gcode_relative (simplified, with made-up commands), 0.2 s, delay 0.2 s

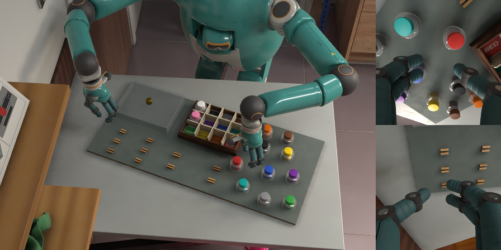R 596 -179 145, -1 8 -100, -5 100 8, 21, tips 0 -20 145, 12 19 146, -12 18 146. L 505 300 99, -1 2 -100, -66 -75 -1, 42, tips 0 30 146, 12 -29 146, -12 -29 147. Base. Camera 1479 630 1577, -53 -30 -79, -45 89 -3

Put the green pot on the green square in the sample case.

T1 G91 G1 X0.0 Y0.0 Z0.0 A0.0 B0.0 C0.0 S21.8
T2 G91 G1 X18.7 Y44.1 Z-0.8 A-0.1 B0.1 C-0.2 S42.4
